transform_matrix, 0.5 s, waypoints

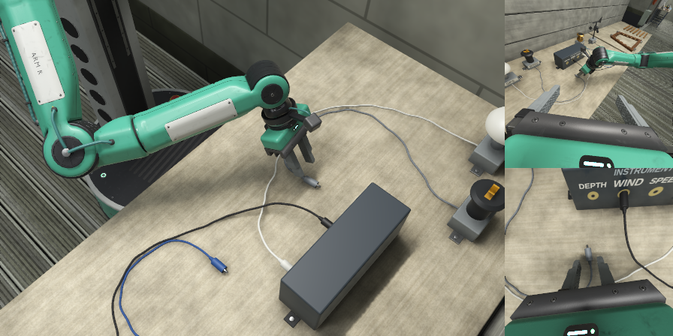R 657 -165 57, 45 -2 -89, -3 -100 1, 32. L 495 134 347, 32 -80 -50, -92 -38 3, 110. Camera 889 -692 932, -30 44 -84, 84 55 -1
right matrix: 0.890 -0.026 0.455 0.657 -0.020 -1.000 -0.019 -0.165 0.455 0.008 -0.890 0.057; gripper: 0.032
left matrix: 0.219 -0.923 0.317 0.495 -0.453 -0.384 -0.804 0.134 0.864 0.033 -0.502 0.347; gripper: 0.110

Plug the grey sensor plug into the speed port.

right matrix: 0.891 -0.034 0.452 0.671 -0.028 -0.999 -0.019 -0.165 0.452 0.004 -0.892 0.017
left matrix: 0.219 -0.923 0.317 0.495 -0.454 -0.384 -0.804 0.134 0.864 0.032 -0.503 0.347
